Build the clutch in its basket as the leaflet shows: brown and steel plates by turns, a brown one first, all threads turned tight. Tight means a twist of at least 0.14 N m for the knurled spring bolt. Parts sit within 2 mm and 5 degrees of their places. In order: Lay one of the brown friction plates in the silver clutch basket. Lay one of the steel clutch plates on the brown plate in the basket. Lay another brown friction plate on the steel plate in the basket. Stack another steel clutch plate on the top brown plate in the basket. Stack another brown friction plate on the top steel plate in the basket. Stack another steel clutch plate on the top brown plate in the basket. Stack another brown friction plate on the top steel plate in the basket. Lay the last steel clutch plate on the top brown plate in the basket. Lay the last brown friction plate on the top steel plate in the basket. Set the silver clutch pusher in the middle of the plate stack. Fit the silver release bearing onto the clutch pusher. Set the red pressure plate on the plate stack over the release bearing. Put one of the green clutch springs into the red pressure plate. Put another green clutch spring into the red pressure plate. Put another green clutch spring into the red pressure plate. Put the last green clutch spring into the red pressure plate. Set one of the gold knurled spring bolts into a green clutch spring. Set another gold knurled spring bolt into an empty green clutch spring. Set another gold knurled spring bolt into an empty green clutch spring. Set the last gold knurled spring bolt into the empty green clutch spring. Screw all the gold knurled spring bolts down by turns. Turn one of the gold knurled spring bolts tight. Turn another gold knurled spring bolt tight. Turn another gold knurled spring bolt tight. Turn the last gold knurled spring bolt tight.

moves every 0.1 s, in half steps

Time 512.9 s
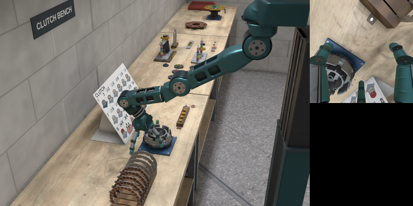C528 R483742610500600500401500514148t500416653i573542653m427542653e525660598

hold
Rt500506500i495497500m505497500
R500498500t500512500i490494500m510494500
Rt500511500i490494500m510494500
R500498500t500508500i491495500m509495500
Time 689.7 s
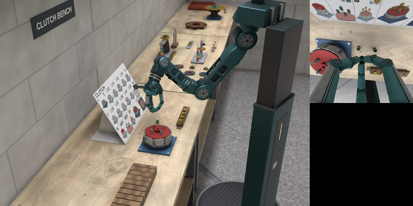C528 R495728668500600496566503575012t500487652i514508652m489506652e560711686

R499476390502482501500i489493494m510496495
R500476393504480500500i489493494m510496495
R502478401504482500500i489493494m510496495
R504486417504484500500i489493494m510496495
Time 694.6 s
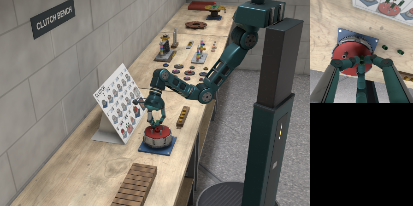C528 R497733639500600500551500586012t500487652i514508652m489506652e560709672

Ri489493494m510497495
Rt501507496i489493494m510497495
Rt501507496i489493494m510497495
Rm510497496
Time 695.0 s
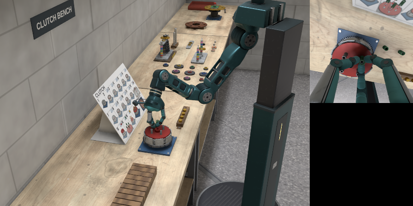C528 R496734639500600500551500586012t500487652i514508652m489506652e560709672

Rt501508497i489493494m510497496
Rt501508497i489493494m510497496
Rt501506498i492494496m507498497
Rt500502499i497498499m503499499
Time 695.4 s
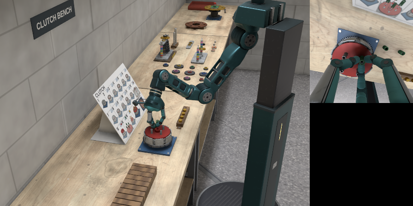C528 R496734639500600500551500586012t500486652i514508652m489506653e560709672

R500498500t500500499i501500500m499500500
R500496500t500499500m499501500
R499492502t500498499i501501499m498501499
R499478509500502500500t500497499i502501499m498501499
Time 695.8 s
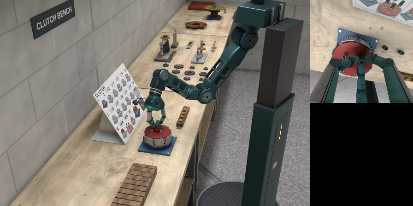C528 R496733640500600500551500586017t500484652i516509652m487507652e560709672

R497464524500504500500t500494500i505503500m494503500
R492468557499510497500t500494501m493504501
R488486590500516496500i502501501m495503500
R486504610500518496500
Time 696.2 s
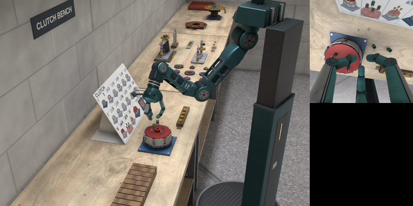C528 R494728653502600500558499581029t500478652i520512652m481511652e557708676

R490512615500518496500t500499500
R493516614499518497500t500499500
R496516614499520497500
R499518613499520497500
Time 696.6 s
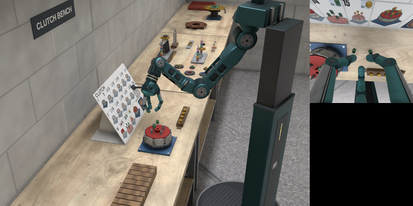C528 R493731676504600499569499573029t500477652i520511652m480511652e558710687

R501520613499520497500
R503520614501518498500
R506518613500518500500
R506516613500518500500
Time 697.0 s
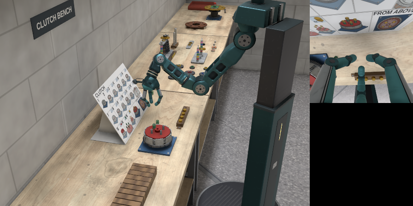C528 R494735699504600497578498563029t500477652i520511652m480511652e560710698

R506516613500520500500
R506516613502520501500
R506516613502518501500
R506516613501518503500
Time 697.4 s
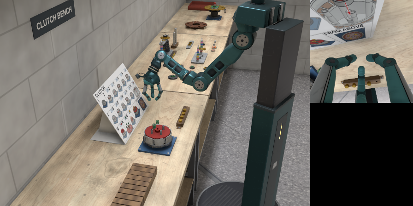C528 R495739723504600497585499552029t500477652i520511652m480511652e562709708

R501516613501518503500
R500518614502520504500
R497518612503520502500
R494520613503520502500
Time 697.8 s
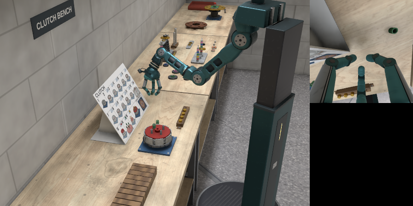C528 R495742743502600497591500541029t500477652i520511652m480511652e562706718

R493520612503518502500
R494524606505518503500
R496524599505518503500
R500520578503514502500
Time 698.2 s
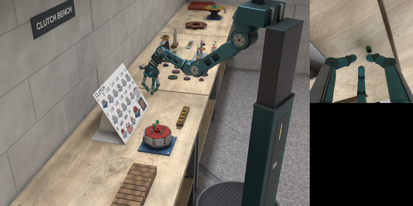C528 R493747767500600499596500527029t500477652i520511652m480511652e560698729

R500514555504510500500
R502508527503506499500
hold
R500500500
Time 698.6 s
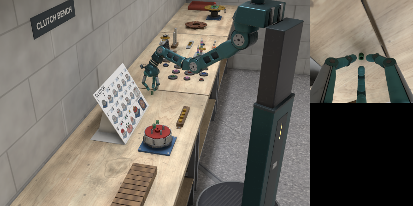C528 R493749772500600500597500524029t500477652i520511652m480511652e559694733

hold
hold
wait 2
R498516499t500505500i496498500m504498500
R498530499
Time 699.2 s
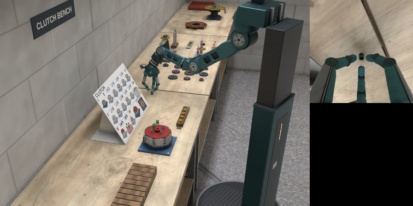C528 R493750772500600500597500524027t500478652i519511652m481511652e559694732

R500532500t500505500i496498500m504498500
R500520500t500505500i496497500m504498500
R500510500t500505500i496498500m504498500
Rt500505500i496497500m504498500
